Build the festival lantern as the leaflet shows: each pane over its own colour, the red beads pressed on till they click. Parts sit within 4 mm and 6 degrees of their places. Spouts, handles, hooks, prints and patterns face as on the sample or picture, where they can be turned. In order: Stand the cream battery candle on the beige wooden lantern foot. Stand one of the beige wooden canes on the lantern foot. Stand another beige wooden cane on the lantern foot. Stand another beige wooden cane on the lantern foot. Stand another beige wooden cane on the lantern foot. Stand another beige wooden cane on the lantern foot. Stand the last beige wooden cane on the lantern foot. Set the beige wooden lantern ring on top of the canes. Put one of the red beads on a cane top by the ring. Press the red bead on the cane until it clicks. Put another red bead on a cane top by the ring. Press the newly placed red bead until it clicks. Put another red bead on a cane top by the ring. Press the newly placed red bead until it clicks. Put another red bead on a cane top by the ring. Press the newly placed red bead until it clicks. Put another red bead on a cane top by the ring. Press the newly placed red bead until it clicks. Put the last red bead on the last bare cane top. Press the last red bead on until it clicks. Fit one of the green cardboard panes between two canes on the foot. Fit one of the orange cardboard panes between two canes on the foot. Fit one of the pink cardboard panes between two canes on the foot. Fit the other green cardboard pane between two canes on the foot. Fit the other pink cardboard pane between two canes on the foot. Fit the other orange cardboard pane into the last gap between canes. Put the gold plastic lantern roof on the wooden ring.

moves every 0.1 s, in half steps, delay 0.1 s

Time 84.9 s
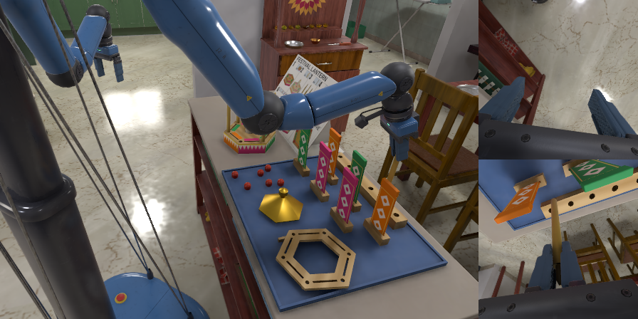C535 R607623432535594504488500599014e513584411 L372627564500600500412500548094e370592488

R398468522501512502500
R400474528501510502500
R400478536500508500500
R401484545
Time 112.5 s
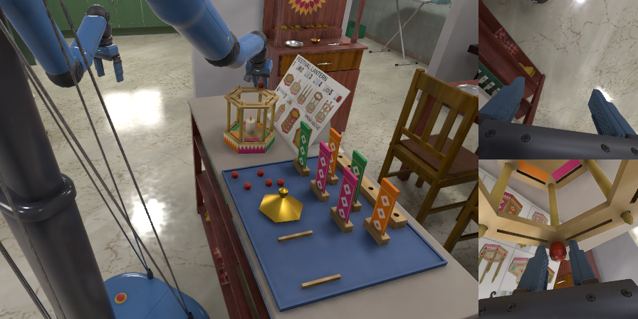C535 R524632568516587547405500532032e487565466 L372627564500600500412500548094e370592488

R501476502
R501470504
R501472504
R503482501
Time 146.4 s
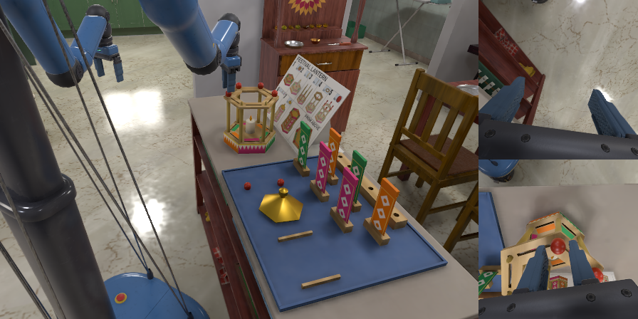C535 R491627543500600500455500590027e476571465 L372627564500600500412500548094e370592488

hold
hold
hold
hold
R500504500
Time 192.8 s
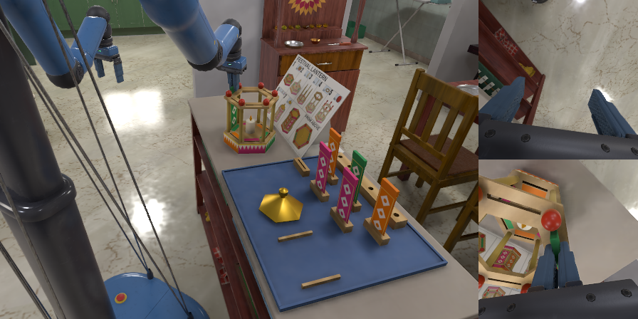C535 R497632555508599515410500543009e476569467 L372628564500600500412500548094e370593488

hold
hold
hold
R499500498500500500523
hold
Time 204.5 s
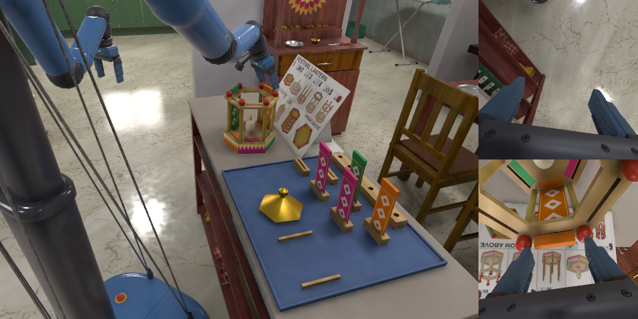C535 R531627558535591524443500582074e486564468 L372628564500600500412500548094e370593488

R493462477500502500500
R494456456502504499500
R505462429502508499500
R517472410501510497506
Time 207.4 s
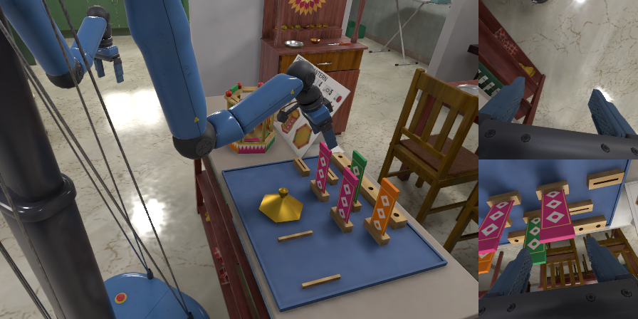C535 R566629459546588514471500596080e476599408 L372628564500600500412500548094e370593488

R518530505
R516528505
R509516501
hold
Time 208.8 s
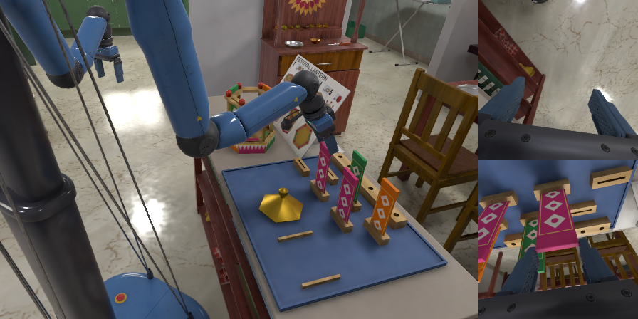C535 R570635460546588514471500596059e477599409 L372628564500600500412500548094e370593488

R501464502
R497440505500498500500
R494422513500494500500
R484422537500486500500
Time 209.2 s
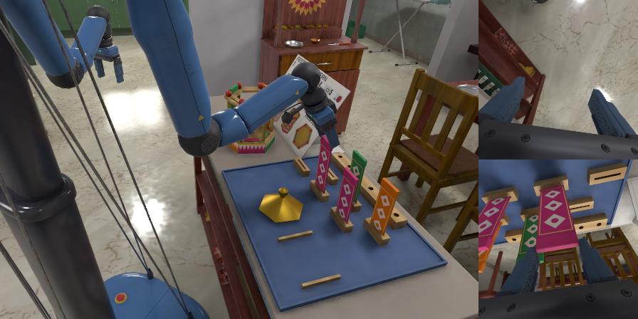C535 R570628461546588514471500596059e479598410 L372628564500600500412500548094e370593488

R472432562498478501500
R464438579500472500500
R461440586501468502500
R459442589501466502500
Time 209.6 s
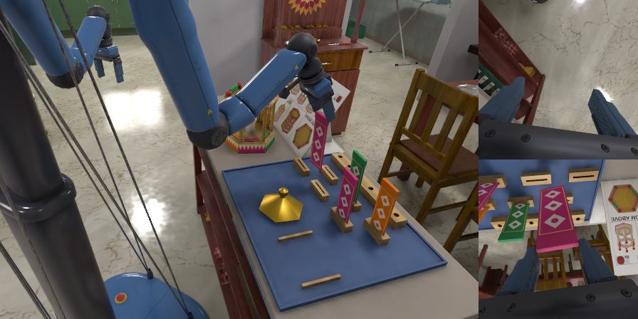C535 R564612473544588521457500590059e483596416 L372628564500600500412500548094e370593488

R459444589500466500500
R459446589500468500500
R459446589499468503500
R459448589499468503500
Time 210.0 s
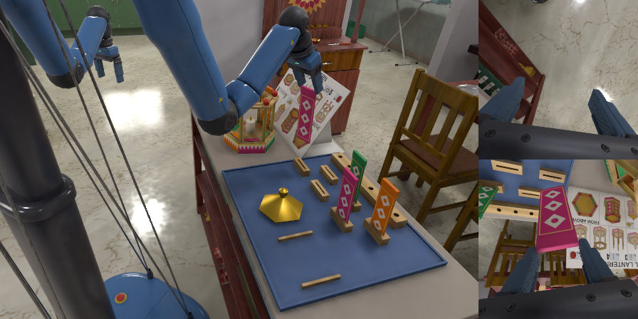C535 R555599492537588530435501576059e488592426 L372628564500600500412500548094e370593488

R460450591500470500500
R460450591500470500500
R458450591499470503500
R458452591499468503500
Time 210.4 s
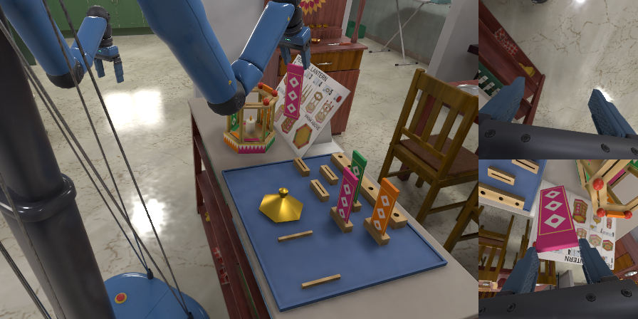C535 R546588513528589537419501559059e492585440 L372628564500600500412500548094e370593488

R456456592498468501500
R452460591498468501500
R448466592499468503500
R443476592501466502500
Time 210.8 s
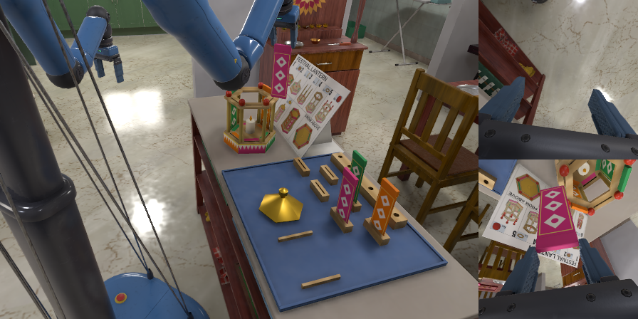C535 R536579533517590541407501538059e494575454 L372628564500600500412500548094e370593488

R438484589500464500500
R434490589500464500500
R433496587498466501500
R440506576498468501500
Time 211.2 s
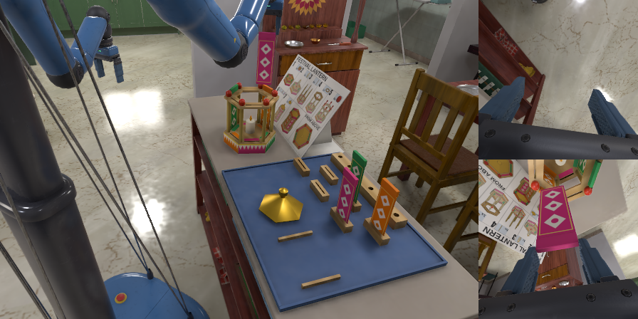C535 R523575553505590543401500512059e492564466 L372628564500600500412500548094e370593488

R454516559500474500500
R473526534502486499500
R489528512500494500500
R498518501
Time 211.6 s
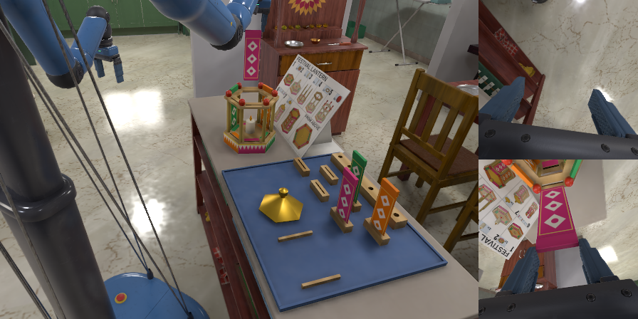C535 R512578567497591542400500493059e489556473 L372628564500600500412500548094e370593488

hold
R502502499
hold
hold
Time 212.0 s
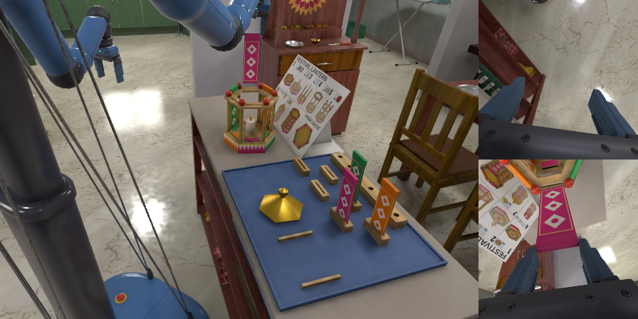C535 R512580567497591542400500492059e489557473 L373628564500600500412500548094e370593488

R500512500502502499500
R500522500
R499524498
R501520497
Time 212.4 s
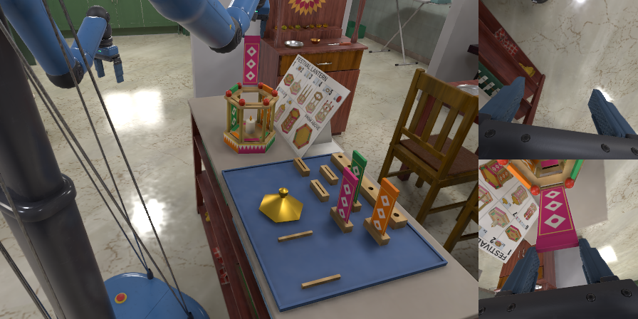C535 R512583567497591542400500493059e489558472 L372628564500600500412500548094e370593488

R500520500
R500524500
R500540500
R499560498
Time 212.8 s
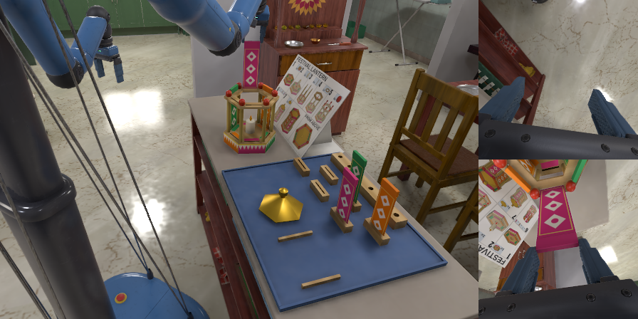C535 R512588567497591542400500493059e488560471 L372628564500600500412500548094e370593488

R499576498
R500582500
R500584500
R500582500
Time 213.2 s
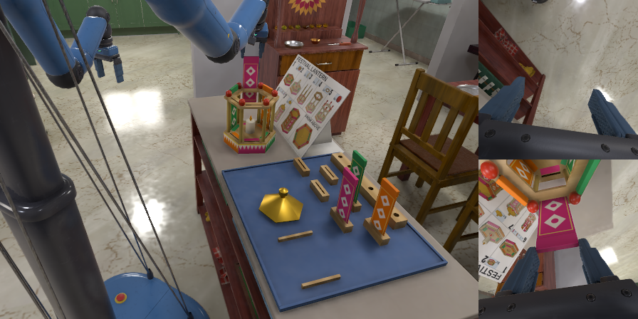C535 R512604567497591542400500493059e487564468 L372628564500600500412500548094e370593488

R499582498
R499576498
R500558500
R500536500
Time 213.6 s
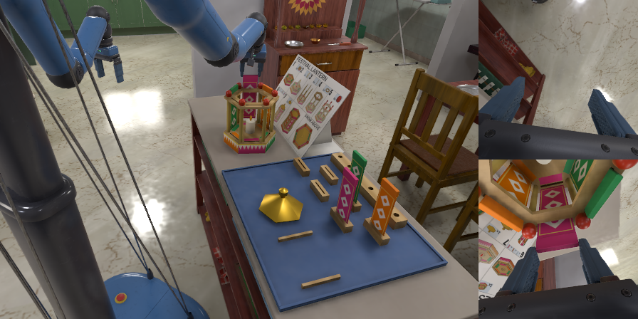C535 R512622567497591542400500493059e487566467 L372628564500600500412500548094e370593488

R500516500
R499504498
hold
hold
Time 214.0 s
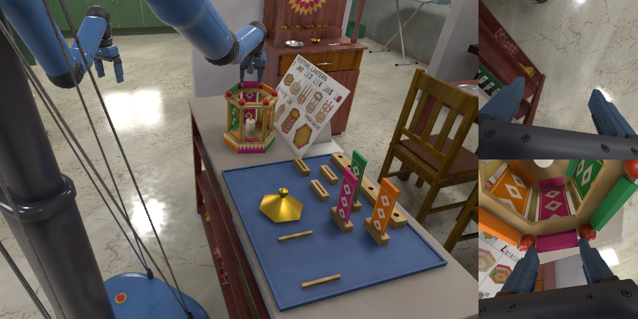C535 R512627567497590542400500493059e487565467 L372628564500600500412500548094e370593488

hold
R500502500498500501515
hold
hold
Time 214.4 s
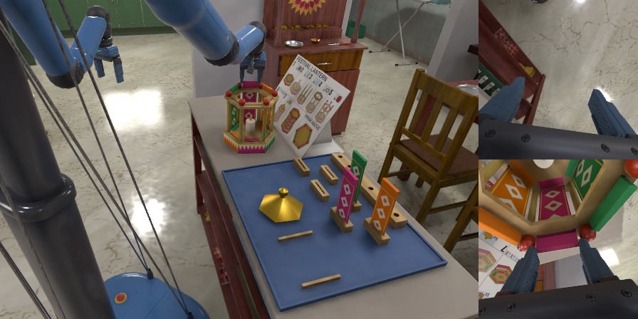C535 R512627567497591542400500493059e487565468 L372628564500600500412500548094e370593488

hold
hold
hold
R499500498
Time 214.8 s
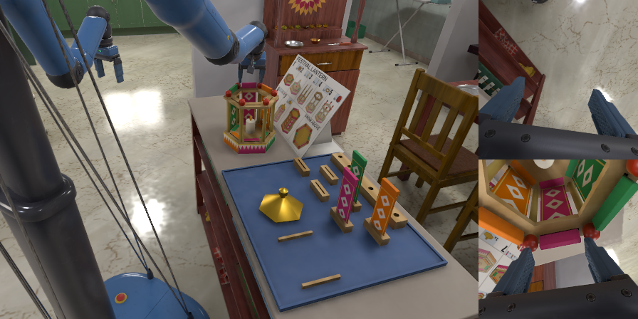C535 R512627567497591542400500493074e487565468 L373628564500600500412500548094e370593488

R498490494
R500476487
R512464471
R526462452500496500500
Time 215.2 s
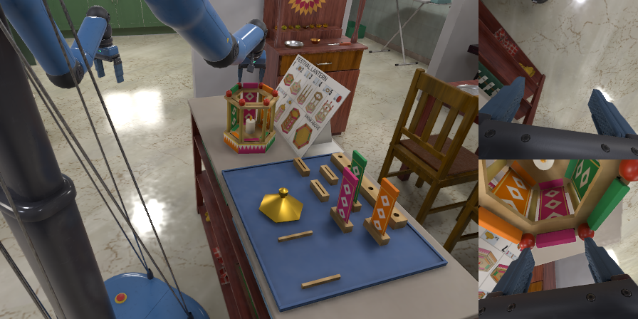C535 R512625566497591542400500493074e487567466 L372628564500600500412500548094e370593488

R543470432498492501500
R556478419498492501500
R561484415497492499500
R560486413496490499500
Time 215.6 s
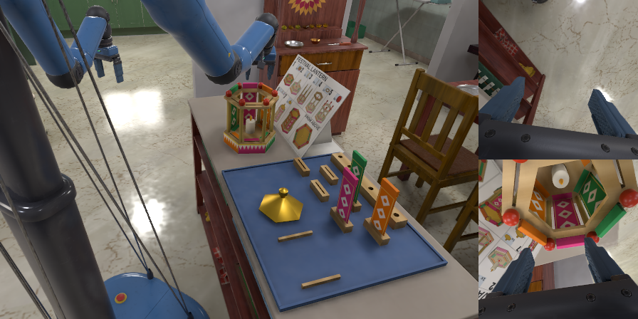C535 R521618552495591541401500489074e490575456 L372628564500600500412500548094e370593488

R562490413496492499500
R562492413498494501468
R560496411498494501500
R560498411497494499500
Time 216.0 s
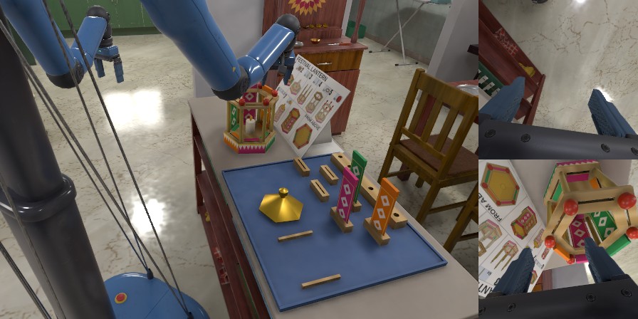C535 R534615533493592539401500483074e494581446 L372628564500600500412500548094e370593488

R560500411497496499500
R560502411496496501500
R560502411
R560502411497498499500
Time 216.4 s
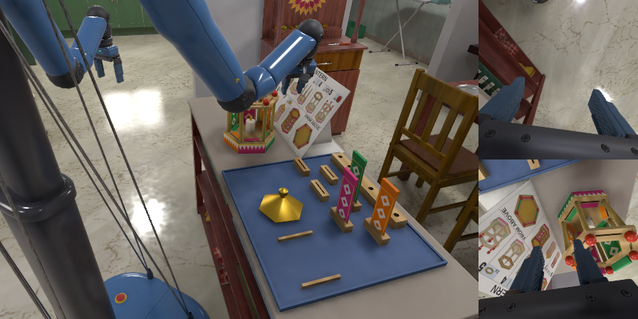C535 R547615513492593537402500479042e499584437 L372628564500600500412500548094e370593488

R558502412497496499500
R558500412
R560502411497498499500
R560504411497496499500
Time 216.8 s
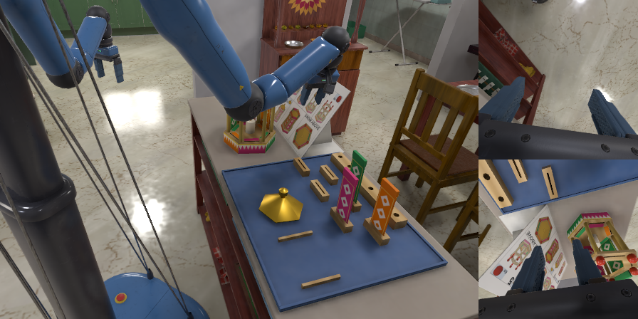C535 R559616496491593536403500477042e503585428 L372628564500600500412500548094e370593488

R560506411
R560508413497496499500
R559514416
R561520415498498501500
